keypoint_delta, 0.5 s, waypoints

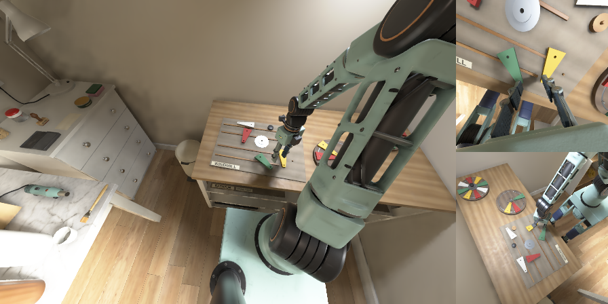R 252 636 385, 0 99 -12, 88 6 46, 50. Base. Camera 1507, 0 84 54, 100 0 0

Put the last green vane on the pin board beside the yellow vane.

R445517512496498487497503503 B500500500
